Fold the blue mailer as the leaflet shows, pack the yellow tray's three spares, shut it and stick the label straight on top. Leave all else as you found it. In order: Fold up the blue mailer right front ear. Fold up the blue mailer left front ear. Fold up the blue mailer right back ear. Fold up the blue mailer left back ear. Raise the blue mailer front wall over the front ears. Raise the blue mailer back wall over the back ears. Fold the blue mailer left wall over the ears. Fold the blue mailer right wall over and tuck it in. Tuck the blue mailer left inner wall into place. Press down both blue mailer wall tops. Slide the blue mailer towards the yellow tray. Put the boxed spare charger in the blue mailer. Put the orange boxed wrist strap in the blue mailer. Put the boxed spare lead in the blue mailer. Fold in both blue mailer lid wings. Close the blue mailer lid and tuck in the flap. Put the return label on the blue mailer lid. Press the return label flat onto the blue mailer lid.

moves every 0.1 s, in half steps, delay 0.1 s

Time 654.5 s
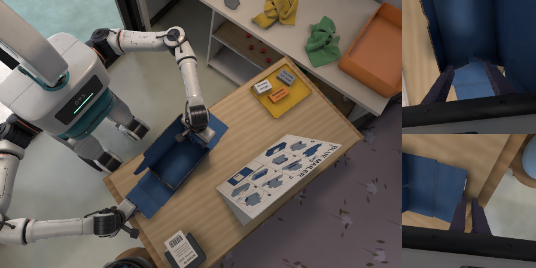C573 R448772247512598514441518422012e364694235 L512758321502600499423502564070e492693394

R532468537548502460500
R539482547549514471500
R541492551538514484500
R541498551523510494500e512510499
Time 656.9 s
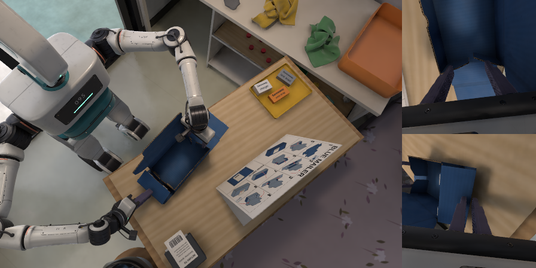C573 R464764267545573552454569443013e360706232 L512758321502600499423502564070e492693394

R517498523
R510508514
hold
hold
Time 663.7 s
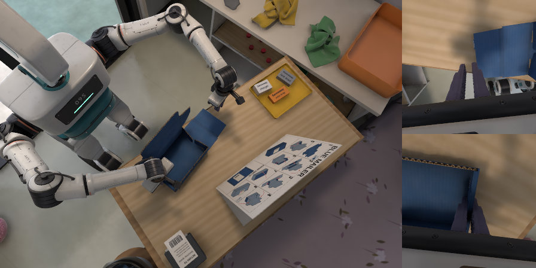C573 R475772280500600499439500421008e405686262 L536758359501600501440502420015e492693420

L508578502e506522501
L506588501
L500568496
L494540490
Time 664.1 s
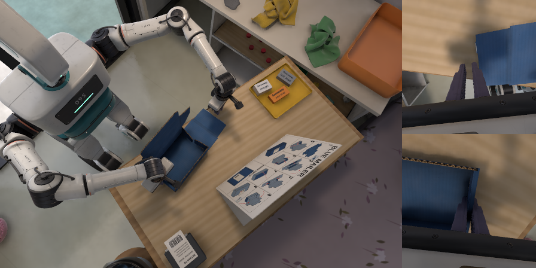C573 R475772280500600499439500421008e405686262 L537771360501600502440502420015e493697420

L491514486
L493498487
R498514499 L494488490499502502500
L496472491495502504500
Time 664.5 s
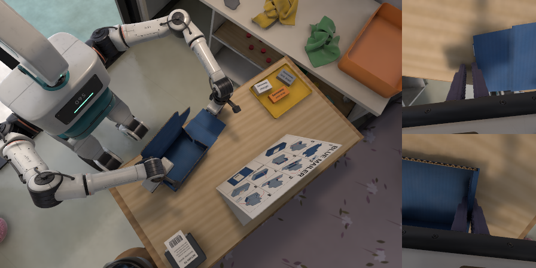C573 R475772279501600499439500421008e405686262 L536775359502600502440503420014e494698419

R500514500502500501500 L494460490492500507500
L491452486490500506500
L489448483492500507500
L486446479493500505500
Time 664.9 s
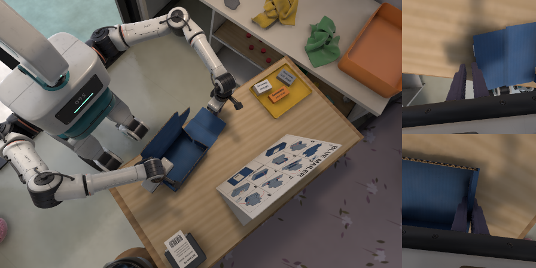C573 R475772279501600499439500420008e405686262 L535768357499600498439498420014e493696420

L483446476495500504500
L481448472496502503500
L483456476
L504486502500500500500
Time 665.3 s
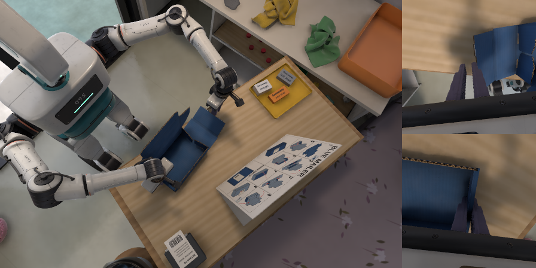C573 R475772279501600499439500421008e405686262 L532758354496600495440494421014e492693419

L525520526503500499500
L531556536506500497500
L526578532505500494500e506524514
L514588516505500496500e505524507
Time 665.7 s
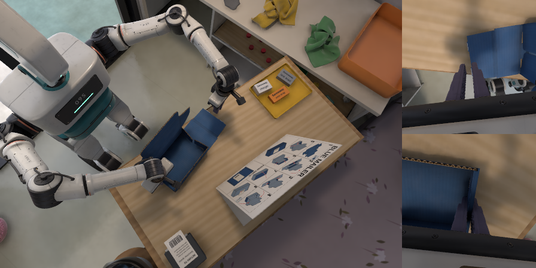C573 R475772279501600499439500420008e405686262 L534757356497600496439495421015e493694420

L502580501
L494548490496500503500
L493510487488502510500
L494478486472512519500
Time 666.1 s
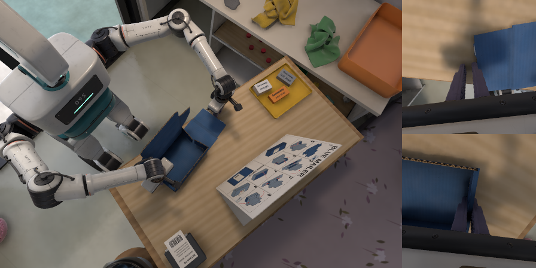C573 R475772279501600499439500420008e405686262 L535775358498600498439497421014e494699421

R499514502 L491462482458520528500
L487456477449518532500
L480458469447512536500
L468470458452498540500
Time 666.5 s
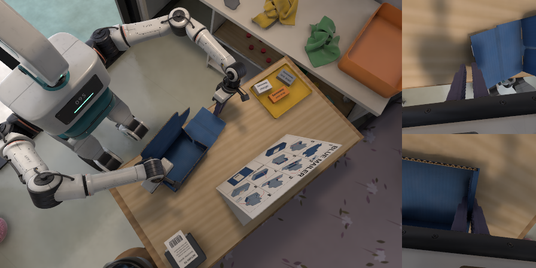C573 R475772279501600499439500420008e404686262 L535769357483596477435472430013e493704426

L460482452462488543500
L461486453476486533500
L463484454487490520500
L461472453
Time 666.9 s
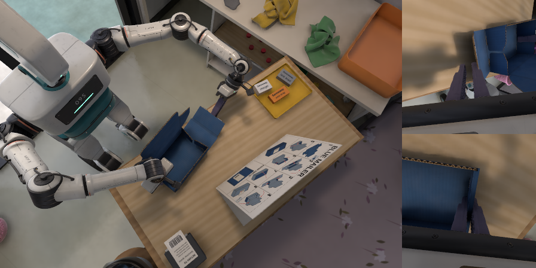C573 R475772279501600499439500420008e404686262 L527763347459574446453433443014e494711427

L465462455e500478496
L479472471499500502500
L492492489
L501502498
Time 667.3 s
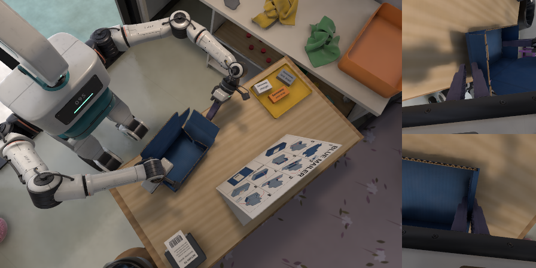C573 R475772279501600499439500421008e404686262 L520756339457571444457429444014e494708427

hold
hold
L491500486500500500526
L480498474
